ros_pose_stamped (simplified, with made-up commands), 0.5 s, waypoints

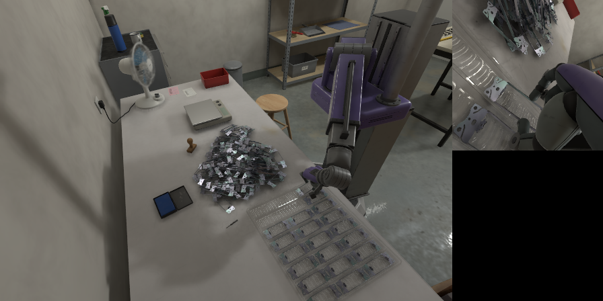R 323 304 18, -23 -7 -97, 21 -98 2, 11, tips 17 25 105, 17 71 105, 7 32 70, -8 28 65, -17 31 56. Base. Camera 753 825 819, -12 -73 -68, -97 24 -9
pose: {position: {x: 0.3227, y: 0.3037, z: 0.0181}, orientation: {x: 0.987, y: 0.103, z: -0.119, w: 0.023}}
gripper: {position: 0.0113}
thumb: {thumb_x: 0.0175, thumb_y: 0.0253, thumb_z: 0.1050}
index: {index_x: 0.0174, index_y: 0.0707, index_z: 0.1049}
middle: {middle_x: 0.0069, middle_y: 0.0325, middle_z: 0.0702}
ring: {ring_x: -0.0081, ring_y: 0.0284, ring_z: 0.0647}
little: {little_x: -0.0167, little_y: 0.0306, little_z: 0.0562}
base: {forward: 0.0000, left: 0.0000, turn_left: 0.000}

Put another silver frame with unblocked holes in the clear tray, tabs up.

pose: {position: {x: 0.3219, y: 0.3038, z: 0.0155}, orientation: {x: 0.987, y: 0.103, z: -0.118, w: 0.022}}
gripper: {position: 0.0075}
thumb: {thumb_x: 0.0176, thumb_y: 0.0262, thumb_z: 0.1050}
index: {index_x: 0.0174, index_y: 0.0707, index_z: 0.1058}
middle: {middle_x: 0.0068, middle_y: 0.0318, middle_z: 0.0708}
ring: {ring_x: -0.0081, ring_y: 0.0283, ring_z: 0.0657}
little: {little_x: -0.0168, little_y: 0.0307, little_z: 0.0578}
